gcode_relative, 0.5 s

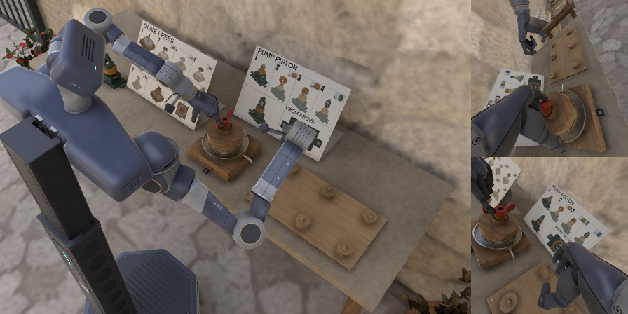R 500 -329 200, -8 15 -98, 87 49 0, 28, tips 16 17 106, 16 77 108, 6 44 74, -10 40 66, -22 39 59. L 443 -50 192, 16 8 -98, -44 90 0, 64, tips 15 7 125, 15 -100 125, 6 -43 74, -10 -40 66, -21 -40 59. Base. Camera -343 -845 1315, 49 42 -76, 65 -76 0

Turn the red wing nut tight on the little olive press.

T1 G91 G1 X0.0 Y0.0 Z0.0 A0.0 B0.0 C0.0 S28.4
T2 G91 G1 X-2.6 Y10.0 Z0.2 A0.0 B0.0 C0.0 S62.0
